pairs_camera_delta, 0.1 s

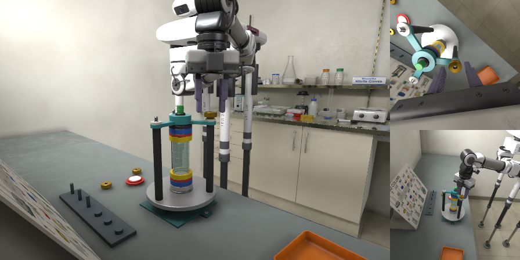R 35 -52 514, -1 98 21, 99 -2 13, 42. Base. Camera 302, 0 -98 -20

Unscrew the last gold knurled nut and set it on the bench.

position x=+0 y=+8 z=+2 rotation rx=+0.1 ry=+1.0 rz=+0.3
